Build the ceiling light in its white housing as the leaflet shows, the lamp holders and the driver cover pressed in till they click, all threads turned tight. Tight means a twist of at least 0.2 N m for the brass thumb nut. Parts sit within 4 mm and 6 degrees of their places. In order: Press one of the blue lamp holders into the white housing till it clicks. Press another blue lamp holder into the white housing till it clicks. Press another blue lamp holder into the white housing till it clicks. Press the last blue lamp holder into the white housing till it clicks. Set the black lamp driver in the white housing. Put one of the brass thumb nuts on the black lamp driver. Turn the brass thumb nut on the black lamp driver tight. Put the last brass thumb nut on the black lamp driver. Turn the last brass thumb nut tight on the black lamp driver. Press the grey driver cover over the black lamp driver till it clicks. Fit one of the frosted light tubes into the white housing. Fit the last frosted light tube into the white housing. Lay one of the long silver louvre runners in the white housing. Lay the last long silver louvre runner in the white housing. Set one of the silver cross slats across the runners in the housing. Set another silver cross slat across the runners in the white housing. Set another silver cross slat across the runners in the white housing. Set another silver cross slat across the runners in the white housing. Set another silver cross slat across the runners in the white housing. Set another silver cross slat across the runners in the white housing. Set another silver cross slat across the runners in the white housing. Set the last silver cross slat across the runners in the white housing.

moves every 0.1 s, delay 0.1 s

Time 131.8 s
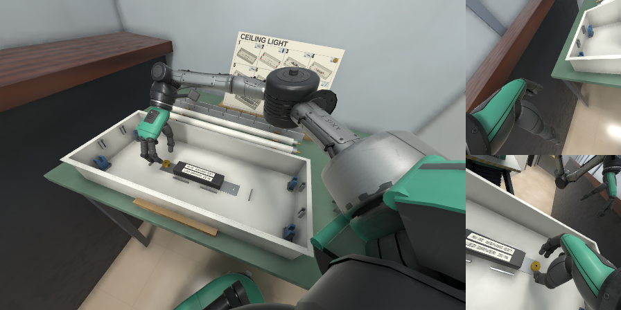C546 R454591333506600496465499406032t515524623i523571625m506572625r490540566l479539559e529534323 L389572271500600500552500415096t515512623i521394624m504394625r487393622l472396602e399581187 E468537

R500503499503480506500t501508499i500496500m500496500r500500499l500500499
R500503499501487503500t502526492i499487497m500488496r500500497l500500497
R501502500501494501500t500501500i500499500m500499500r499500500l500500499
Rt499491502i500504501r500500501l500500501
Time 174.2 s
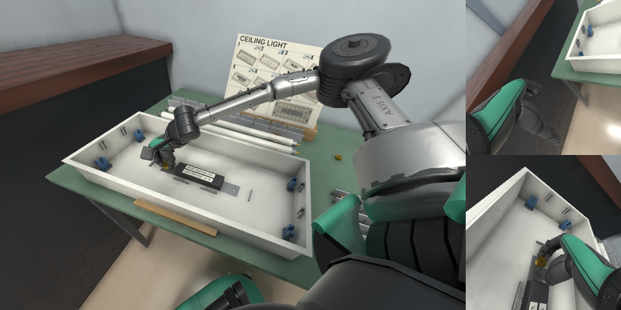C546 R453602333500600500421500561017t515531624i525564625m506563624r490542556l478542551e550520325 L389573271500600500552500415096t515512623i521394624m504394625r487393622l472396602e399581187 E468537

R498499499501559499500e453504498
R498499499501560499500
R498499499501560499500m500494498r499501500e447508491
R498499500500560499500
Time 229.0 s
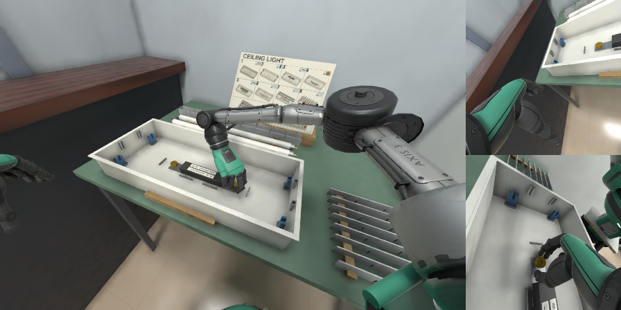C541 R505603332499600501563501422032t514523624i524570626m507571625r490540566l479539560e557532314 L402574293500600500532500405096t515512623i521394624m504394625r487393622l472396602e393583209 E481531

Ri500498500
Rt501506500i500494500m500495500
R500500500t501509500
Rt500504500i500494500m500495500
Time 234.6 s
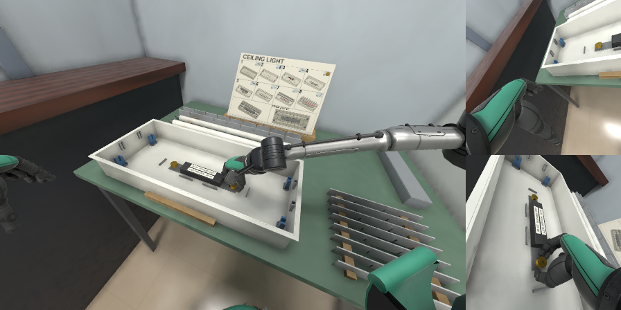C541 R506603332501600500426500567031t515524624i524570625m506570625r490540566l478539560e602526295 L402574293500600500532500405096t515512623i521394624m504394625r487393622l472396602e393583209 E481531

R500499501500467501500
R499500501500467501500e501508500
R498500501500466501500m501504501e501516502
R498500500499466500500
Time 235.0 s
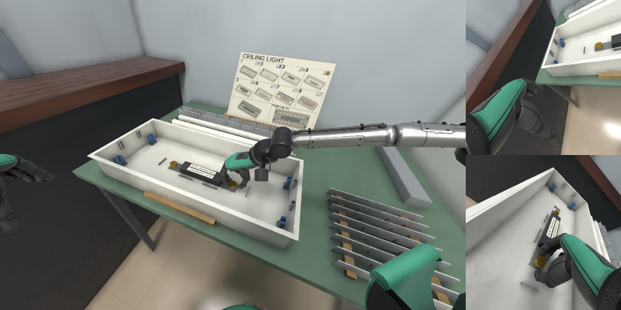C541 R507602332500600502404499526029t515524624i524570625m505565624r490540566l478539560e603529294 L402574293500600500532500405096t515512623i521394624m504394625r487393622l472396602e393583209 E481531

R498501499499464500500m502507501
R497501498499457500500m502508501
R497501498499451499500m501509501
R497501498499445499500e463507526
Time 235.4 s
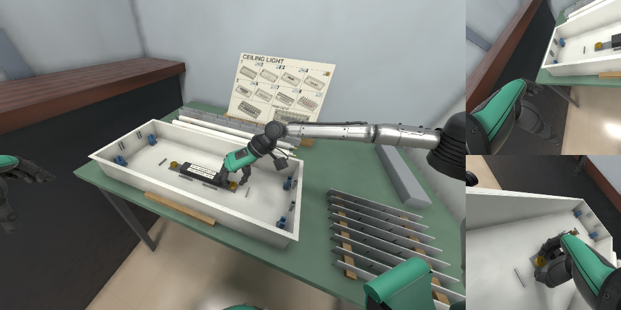C541 R507603332499600502405500468031t515524624i524570625m507570625r490540566l478539560e597533300 L402574293500600500532500405096t515512623i521394624m504394625r487393622l472396602e393583209 E481531

R497500499499441499500m500506501
R498499500499439499500m500499500e449504526
R498500500499438499500m499496500
R499500499499438499500e446500518
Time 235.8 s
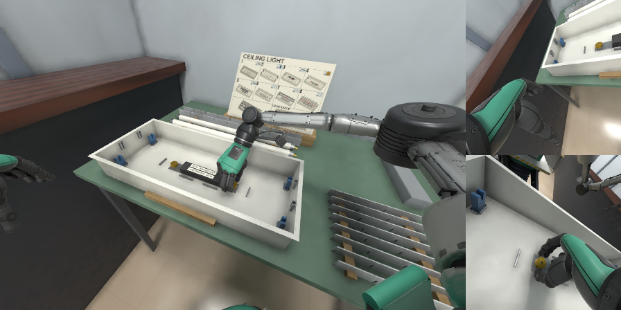C541 R506603332499600502462501407033t515524624i524570625m507573625r490540566l478539560e578535310 L402574293500600500532500405096t515512623i521394624m504394625r487393622l472396602e393583209 E481531

R499499499500438499500
R499498499500438499500e455495508
R499499499500438498500
R499499499500455498500
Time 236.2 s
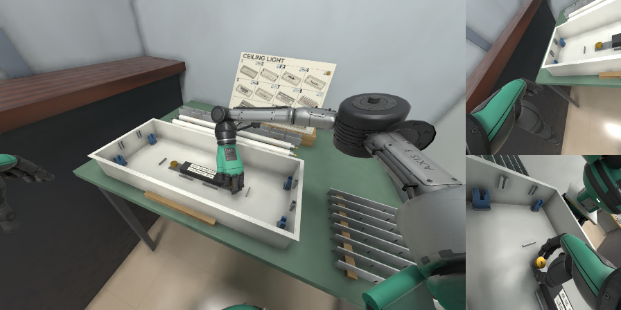C541 R506603332498600501548502412032t515524624i524570625m506570625r490540566l478539560e560534313 L402574293500600500532500405096t515512623i521394624m504394625r487393622l472396602e393583209 E481531

R500500499500479498500
hold
hold
hold
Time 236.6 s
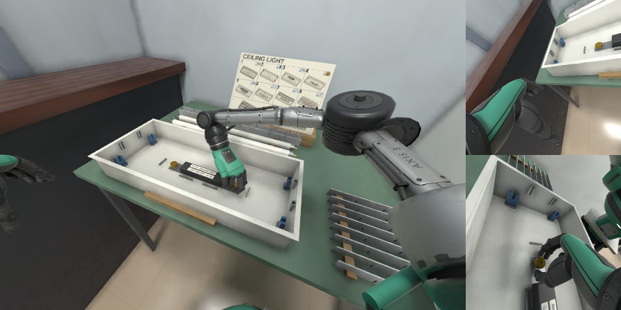C541 R506603332499600501563501423032t515524624i524570625m506570625r490540566l478539560e557534314 L402574293500600500532500405096t515512623i521394624m504394625r487393622l472396602e393583209 E481531

hold
R499500500t500503500i500496500m500496500
R500501501t500504500i500495500m500495500
R500501501t500504500i500495500m500495500
R500501501500505500500t500504500i500495500m500495500
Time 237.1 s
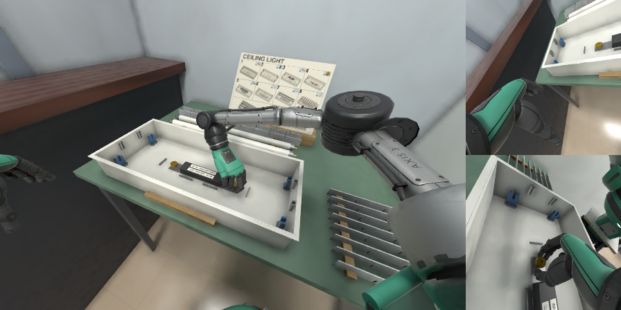C541 R505603332500600501563501423024t515527624i524566625m506566625r490540566l478539560e557534314 L402574293500600500532500405096t515512623i521394624m504394625r487393622l472396602e393583209 E481531

R500500500500525500500t500504500i499500500m500495500e510500499
R501500500501547500500t500504500m500499499
R502500501500559500500t501500500i499498499m500498499e534502496
R503500501500562501500t502507498i500493499m500494498r500500499l501500499
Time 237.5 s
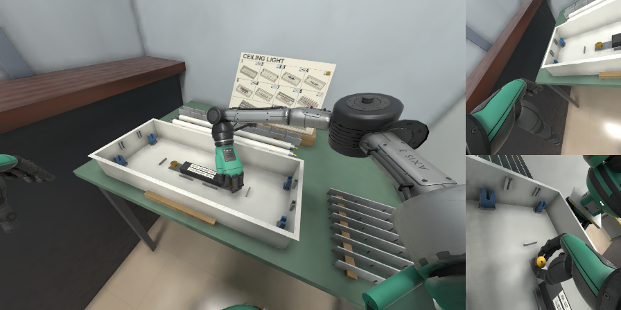C541 R506603332500600501513501401021t514529625i523566625m506565625r490540566l478539560e565535313 L402574293500600500532500405096t515512623i521394624m504394625r487393622l472396602e393583209 E481531

R503499500500562501500t503516495i499489497m500490496r500500497l501500497
R502499500500563501500t502520493i498488496m500488495e554499482
R502499500500563501500r500500497l501500497
R502499500500562501500r500500497l501501497e552494473
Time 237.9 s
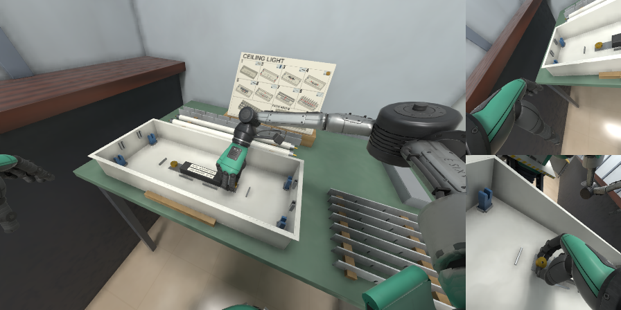C541 R506604332500600501431501428017t515531624i524563625m507563625r490540563l479539557e586535306 L402574293500600500532500405096t515512623i521394624m504394625r487393622l472396602e393583209 E481531

R502499500500558501500i498489497
R502499500500554501500r500500497l500500498
R502499500500549501500r500501497l500500498e526489479
R501499500501543500500
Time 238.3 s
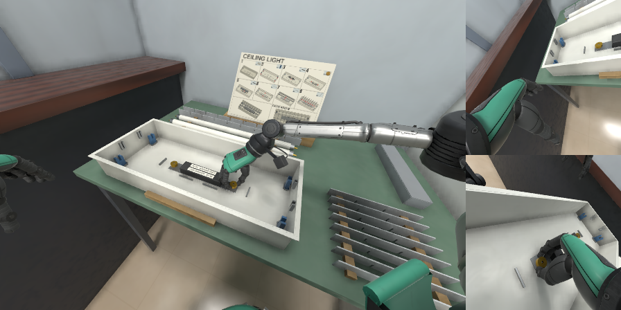C541 R506603332500600501400500496017t512532623i524563625m508564626r490540559l479540553e601532297 L402574293500600500532500405096t515512623i521394624m504394625r487393622l472396602e393583209 E481531

R501500500500539500500t506518494m498487494r500501498l500501498
R500501500499537499500e510503492
R500501500499538499500e505513496
R500500500499539498500t506517494i497487496m498487494r499501499l500501499
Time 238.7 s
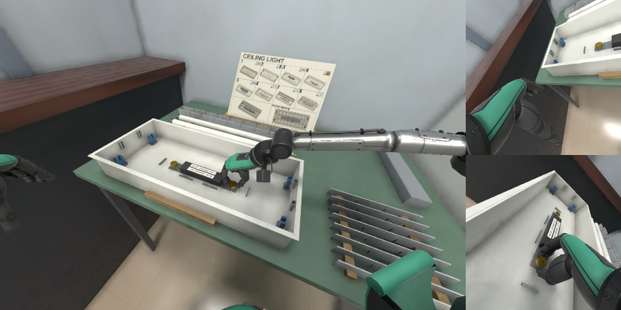C541 R507603332499600501412498548016t515532624i525564626m507564626r490541557l479541552e605532293 L402574293500600500532500405096t515512623i521394624m504394625r487393622l472396602e393583209 E481531

R500499499499541499500
R499500499500545499500
R499500499500551499500t501518494r500502499
R499499499500556499500
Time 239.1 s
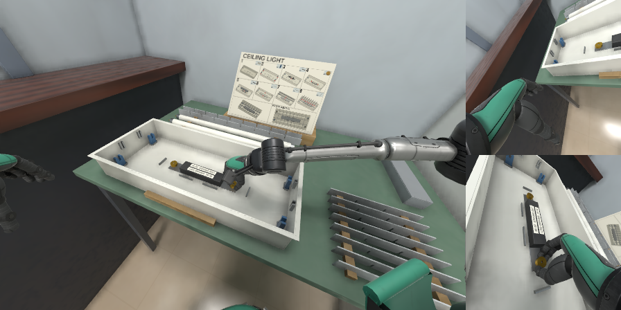C541 R506603332499600500459499591016t517532624i524564626m506562625r490542556l478541551e600534298 L402574293500600500532500405096t515512623i521394624m504394625r487393622l472396602e393583209 E481531

R498499500500560499500e450501533
R498499500500561499500
R498499500500562499500e442507525
R498499499500562499500e445506519
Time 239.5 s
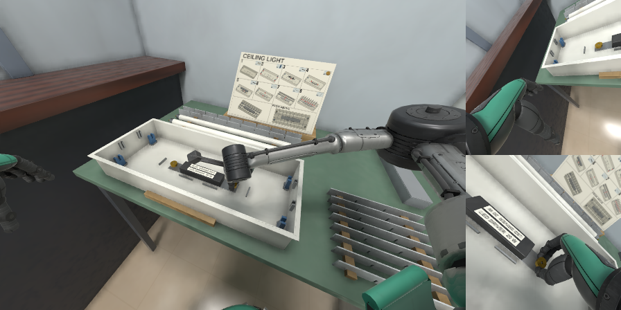C541 R506603332498600501543500590016t515531624i524562625m505562625r490543556l478541551e579536309 L402574293500600500532500405096t515512623i521394624m504394625r487393622l472396602e393583209 E481531

R498499499499561498500e447491514
R498499499499544498500e461484508
R498498499500521499500
hold
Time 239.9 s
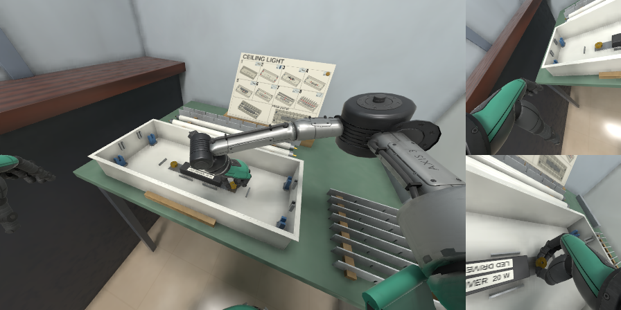C541 R506604332499600502587500549016t514531624i524563626m505563625r490543556l478541551e564533313 L402575294500600500532500405096t515512623i521394624m504394625r487393622l472396602e393583209 E481531

hold
Rt503517494i499490497m500490496
Rt501508498i499496499m500496499
Rt500499500i499500500m500501500e497494500
Ri499501500
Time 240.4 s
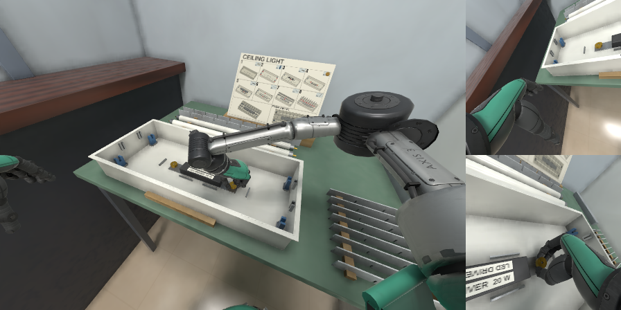C541 R505604332499600502588500548017t515531624i524564626m505564626r490543556l478541551e564533313 L402575294500600500532500405096t515512623i521394624m504394625r487393622l472396602e393583209 E481531

Rt500498500i500501499m500501499
Rt500498500i500501499m500501499
Rt500496500i500503499m500503499
R500499500t500495500i500505500m501505500r500498503l500500503
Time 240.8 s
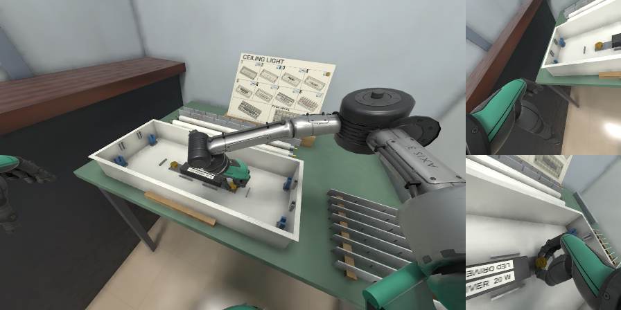C541 R505604332499600501587500549024t514528624i524567625m505567625r490543556l478541551e563532313 L402575294500600500532500405096t515512623i521394624m504394625r487393622l472396602e393583209 E481531

R500499500i500505500m501505500r500497504l500499503
Ri500502500m501502500r500499505l501498506
R500500500500499500500t501499500r500499503l500499504
R501500500500482500500i500499500l500500503e508488498
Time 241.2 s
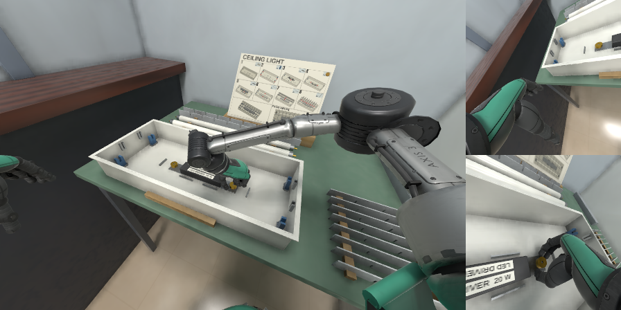C541 R505604332499600501587500549031t514524624i524571625m506571625r490541561l478540556e563532313 L402575294500600500532500405096t515512623i521394624m504394625r487393622l472396602e393583209 E481531

R502499500500459500500r500500502l500500502
R502499500499444500500r500500502
R502499499499439500500r500500502
R502500499500438500500r500500502l501500501
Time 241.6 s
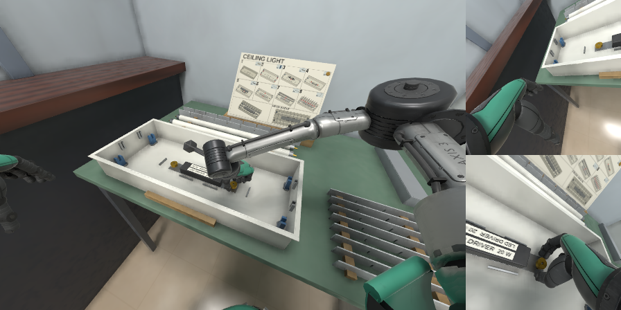C541 R506603332500600500535500594031t515524624i524570625m506571625r490540563l478540558e578527309 L402574293500600500532500405096t515512623i521394624m504394625r487393622l472396602e393583209 E481531

R501500499501438501500r500500502e556499473
R501500499500440501500r500500502
R501499499500443501500l500499501
R502499500500449501500e530501477
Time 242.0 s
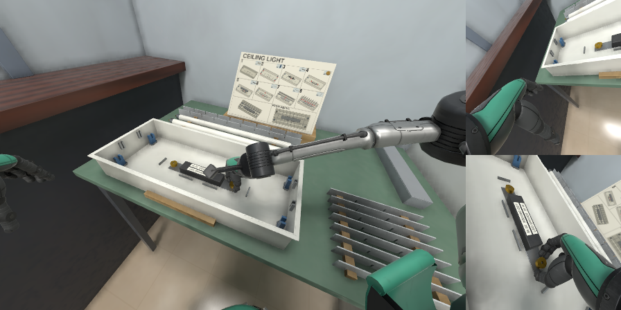C541 R506603332501600500451500587031t515524624i524570625m506571625r490540566l479539559e598527298 L402574293500600500532500405096t515512623i521394624m504394625r487393622l472396602e393583209 E481531

R502499501500457501500
R501499501500464501500
R500499501500466501500
R499500501500466501500e499503501
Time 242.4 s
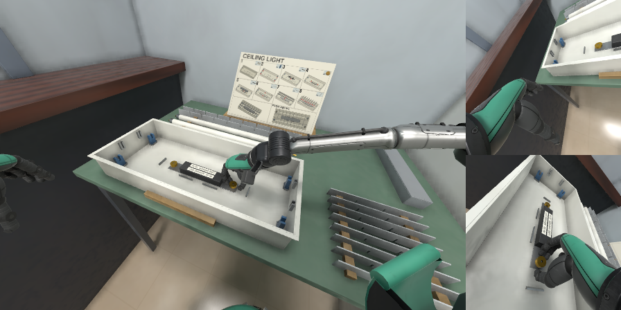C541 R507603332501600501412500548029t515524624i524570625m506567624r490540566l479539560e603526294 L402574293500600500532500405096t515512623i521394624m504394625r487393622l472396602e393583209 E481531

R498500501500467501500e499513503
R498501500499467500500m501506501
R498501499499464499500m501508502
R497501498499458499500m501509502
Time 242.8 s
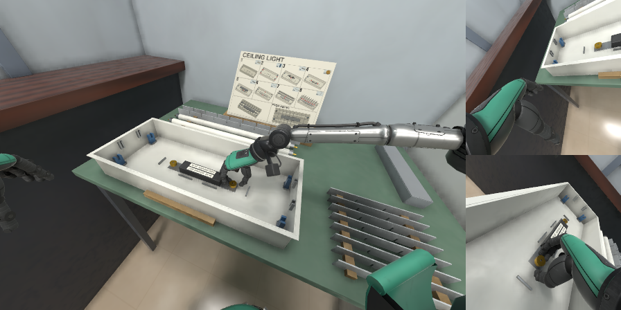C541 R507602333500600502400500502029t515524624i524571625m506564624r490540566l479539560e601530296 L402573293500600500532500405096t515512623i521394624m504394625r487393622l472396602e392582209 E481531

R496501497498451499500m501510502
R497501498498445499500m501511502
R497500499499441499500e455507527
R498500499499439499500m500501500
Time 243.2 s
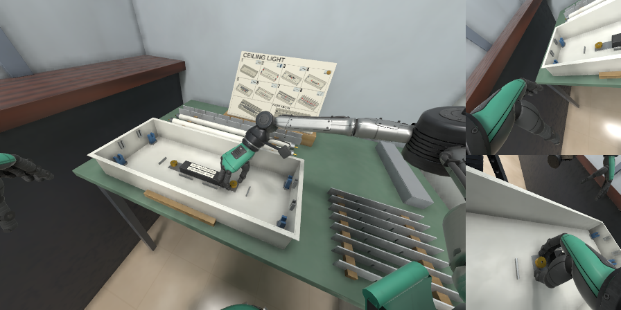C541 R506603332499600502426501433034t515524624i524570625m507575626r490540566l479539560e589534305 L402574293500600500532500405096t515512623i521394624m504394625r487393622l472396602e393582209 E481531

R498499499499438499500m500496499e444501523
R499500499499438499500m499495499
R499499500500438499500e449497513
R499499499500438498500
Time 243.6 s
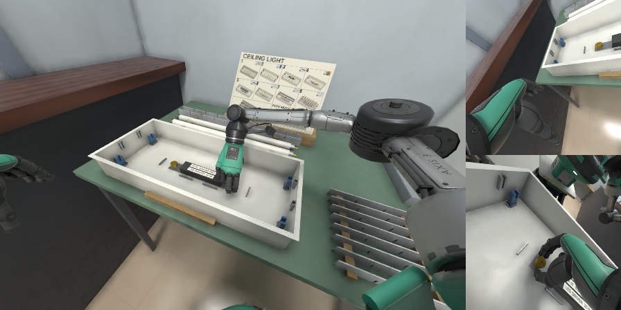C541 R506603332498600501506501400032t515524624i524570625m506571625r490540566l479539560e568535312 L402574293500600500532500405096t515512623i521394624m504394625r487393622l472396602e393583209 E481531

R499499499500438498500m500499500e461494505
R499499499500455498500
R500499500500479498500
hold
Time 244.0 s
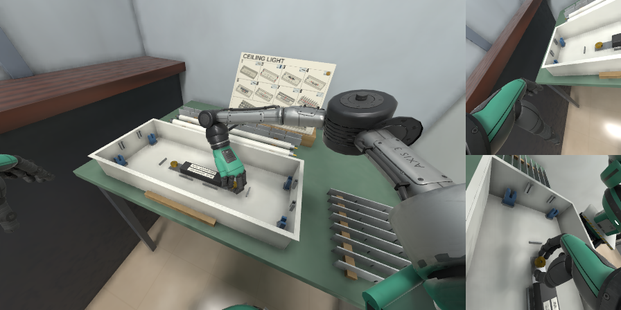C541 R505603332499600501563501422031t515524624i524570625m506570625r490540566l479539560e558533314 L402574293500600500532500405096t515512623i521394624m504394625r487393622l472396602e393583209 E481531

R501500500
hold
hold
Rt500503500i500496500m500496500
R500500500t500508500i500495500m500495500
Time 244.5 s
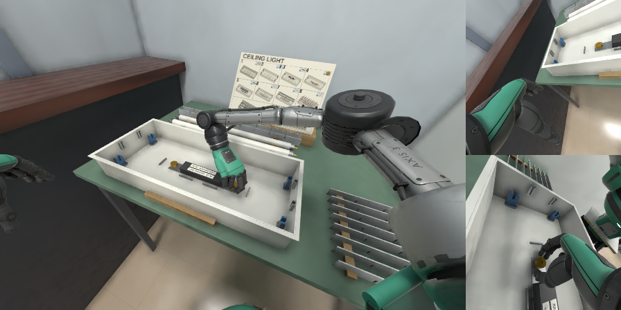C541 R506603332500600501563501422030t515524624i524569625m506569625r490540566l479539560e557533314 L402574293500600500532500405096t515512623i521394624m504394625r487393622l472396602e393583209 E481531

Rt500504500i500495500m500495500
R500501500500504500500t500503500i500495500m500495500
R500501500500525500500t500503500i500499500m500495500
R501501500500547501500m501500500e524505498
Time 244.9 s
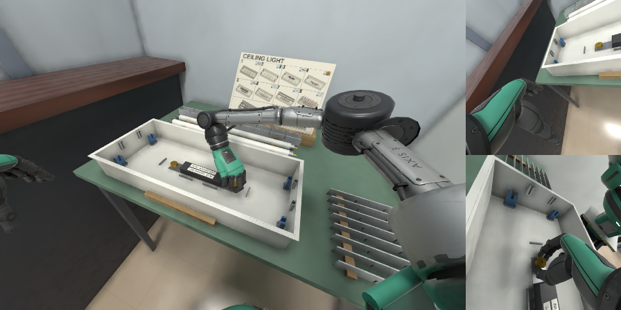C541 R505603332500600501552501415020t515529624i524565626m506564626r490540566l479539560e559535314 L402574293500600500532500405096t515512623i521394624m504394625r487393622l472396602e393583209 E481531

R502500501500559501500t501506499i499496499m500497499r500500499l500500499
R503500501500562500500t502514496i499491498m500493497r500500497l501500497e545501491
R503500500500563500500t503520493i498488497m499488495
R502499500500562501500i498490497r500500497l501501497e552498483
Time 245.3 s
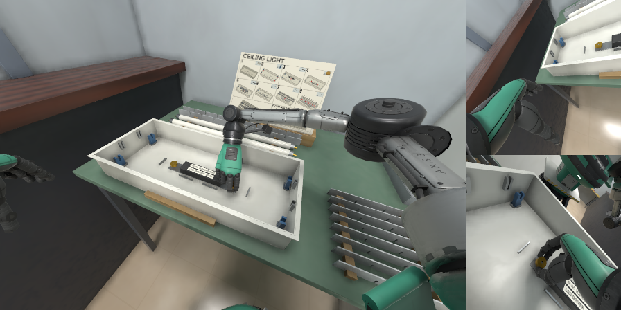C541 R506603332500600501469501405018t514531624i524563625m507564625r490540563l479539558e575536311 L402574293500600500532500405096t515512623i521394624m504394625r487393622l472396602e393583209 E481531

R502499500500562501500t504520493i498489497m499487495r500500497l501500497
R502499499500562501500l501500498e552494473
R502499499500558501500r500500497l500500498
R502499499500554501500l500500498
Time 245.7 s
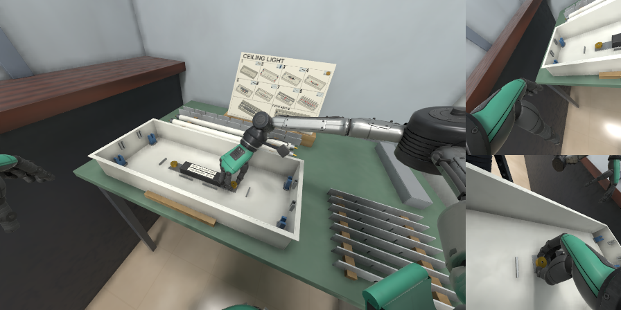C541 R506603332500600501407501462017t514532624i524563626m506564625r490540560l479539555e595534301 L402574293500600500532500405096t515512623i521394624m504394625r487393622l472396602e393583209 E481531

R502500499501549501500e526490479
R502500500501543500500i498489496r500501498l500501498
R501501501500539500500
R500502501499537499500t505516494r500501498e508503493
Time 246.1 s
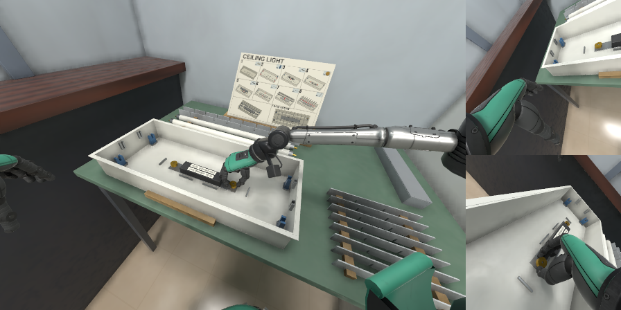C541 R507603332498600502403498523016t514533623i524563626m508565627r490541558l479540552e604530294 L402574293500600500532500405096t515512623i521394624m504394625r487393622l472396602e393583210 E481531

R500502500498538499500e505513496
R500501500498539498500t503517494r499501499l500501499
R500500499499541498500
R500500499500546499500
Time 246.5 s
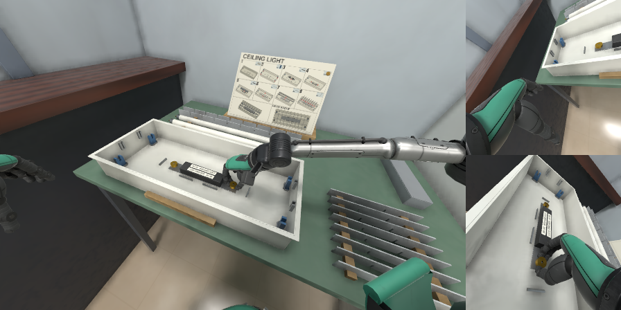C541 R506603332499600501429499571016t516532624i524563625m506564626r490542557l478541551e604534294 L402574293500600500532500405096t515512623i521394624m504394625r487393622l472396602e393583209 E481531

R500500499500551499500t502518494m500487494r500502499
R499500500500556499500e461501530
R499500500500559499500
R499499500500561499500e445504530
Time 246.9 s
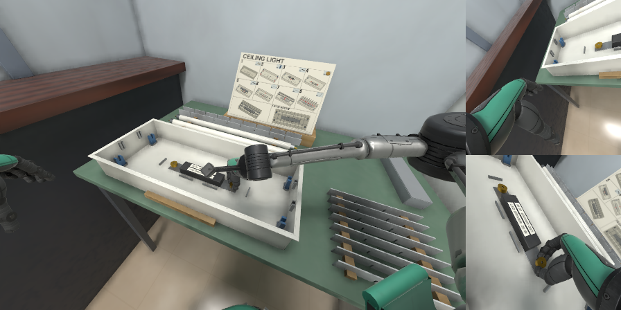C541 R506603332498600501500499600017t517531624i524562625m506563625r490543556l478541551e590535304 L402574293500600500532500405096t515512623i521394624m504394625r487393622l472396602e393583209 E481531

R498499500500562499500
R498499499500562499500e444506520
R498500499499561499500t501520493i499491497l500501500e447491515
R498499499499544498500e461484508
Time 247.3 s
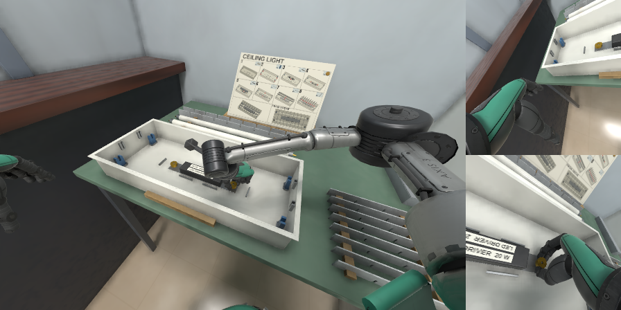C541 R506603332498600501577501564017t516531624i524562625m506563625r490543556l478541551e569536312 L402574293500600500532500405096t515512623i521394624m504394625r487393622l472396602e393583209 E481531

R498498499499521498500
R499499499
hold
Rt503517495i498492498m499488495
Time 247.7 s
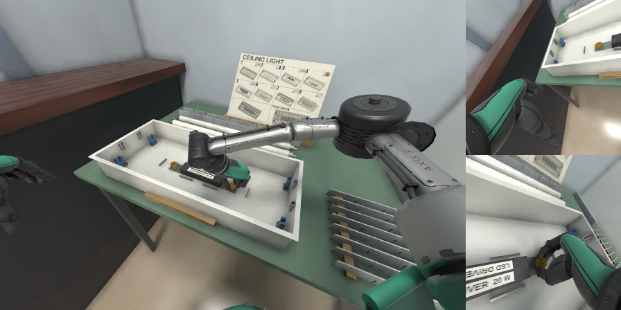C541 R505604332500600501587500548016t515532624i525562625m506564626r490543556l478542551e564535313 L402575294500600500532500405096t515512623i521394624m504394625r487393622l472396602e393583209 E481531

R499499499500500500500t501508498i499496499m500494498
Rt500499500i500500499m501500500e498493500
Ri500501500m501501500
Rt500498500i500501500m500501500
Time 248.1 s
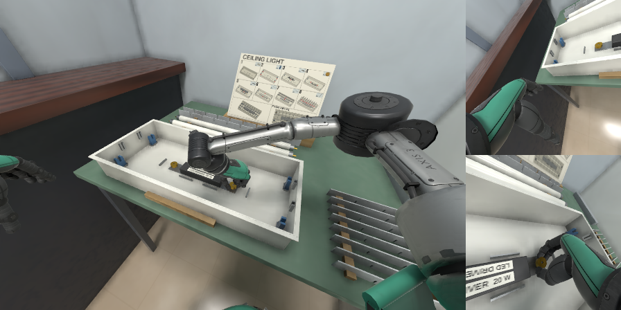C541 R505604332499600501587500548020t514530624i525564625m507566626r490543556l478542551e563533313 L402575294500600500532500405096t515512623i521394624m504394625r487393622l472396602e393583209 E481531

Rt500498500i500502500m500501499
R500499500t500496500i500503500m500503499
Rt500495500i499506500m500504499r500498503l501498503
Rr500499503l500499503
Ri499502500m500501500r500498506l500499504
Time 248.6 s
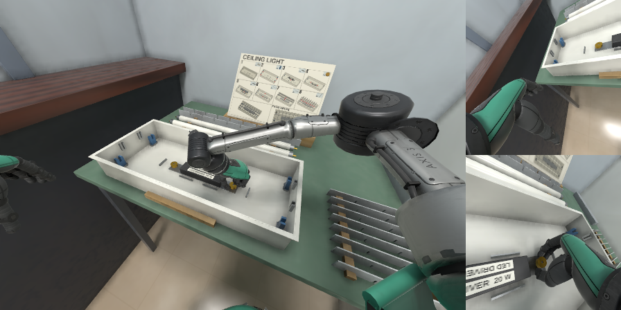C541 R505604332499600501587500549029t514526624i525569625m507570625r490542557l478541552e563533313 L402575294500600500532500405096t515512623i521394624m504394625r487393622l472396602e393583209 E481531

R500500500500499500500t501498501r500499503l500499502
R501500500500483500500l501498504e508488498
R502499500500460500500r500500502
R502499500500445500500l501499503
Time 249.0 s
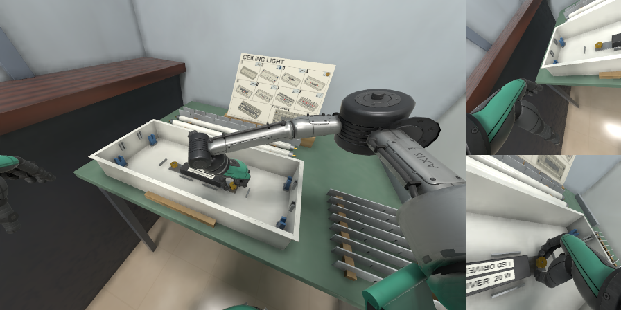C541 R505604332499600501578500562032t515523625i524570625m507571625r490541561l478539557e568529312 L402575294500600500532500405096t515512623i521394624m504394625r487393622l472396602e393583209 E481531

R502500499500440500500r500500502
R502500499500440500500r500500502l500500502
R501499499500440500500r500500502e557499474
R501499500500441501500
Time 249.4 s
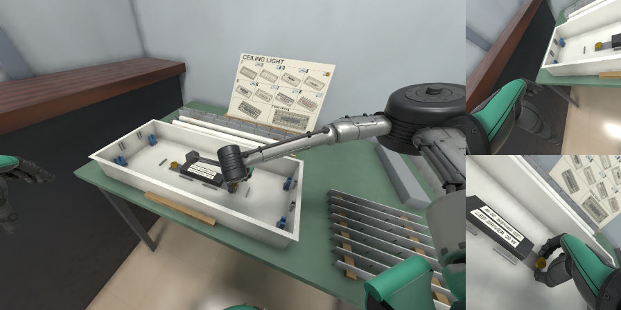C541 R506604332500600500505500600032t515523625i524570625m507571625r490541564l479539559e588528305 L402575294500600500532500405096t515512623i521394624m504394625r487393622l472396602e393583209 E481531

R501500500500441501500r500499501e546501470
R501500500500447501500r500499501
R501499500500456501500
R501498501500462501500
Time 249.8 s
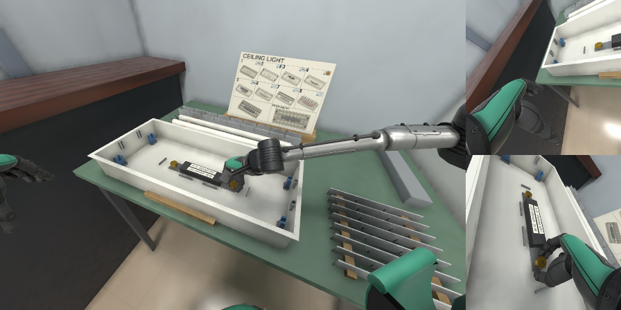C541 R506603332501600501432500574032t515523625i524570625m507571625r490540566l478539560e602527295 L402574293500600500532500405096t515512623i521394624m504394625r487393622l472396602e393583209 E481531

R500499501500464501500
R499500501499466501500
R498500501499467501500e500512502
R498501500499466500500m501506501
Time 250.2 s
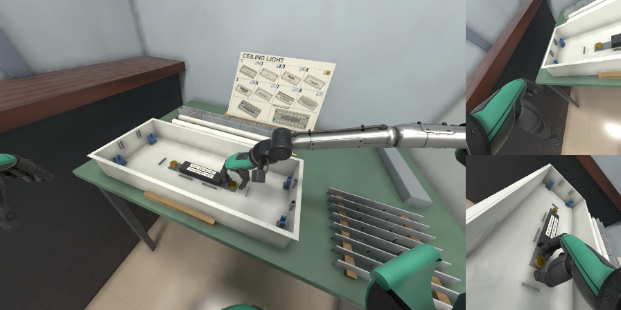C541 R507603332500600501405500532030t515523625i524570625m506565624r490540566l478539560e603528294 L402574293500600500532500405096t515512623i521394624m504394625r487393622l472396602e393583209 E481531

R498501499499461500500m501508502
R497501498499456500500m501509502
R496501497499451499500m501510502
R496501498499445499500m501510502
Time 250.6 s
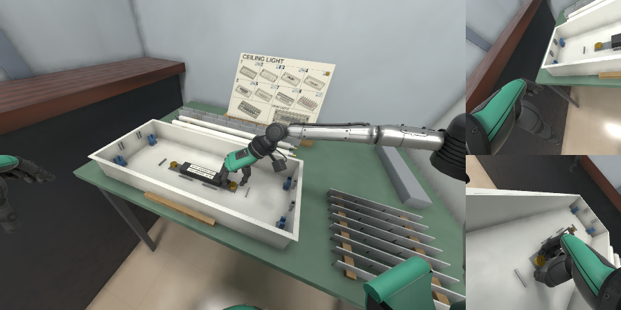C541 R507603333499600502403500476031t515523625i524570626m506567625r490540566l478539560e597534300 L402574293500600500532500405096t515512623i521394624m504394625r487393622l472396602e393583209 E481531

R497500499499441499500m501507501e454505528
R498500499499440499500m500500499
R499499500499440499500m499496499e447501522
R499499499499440499500m499495499
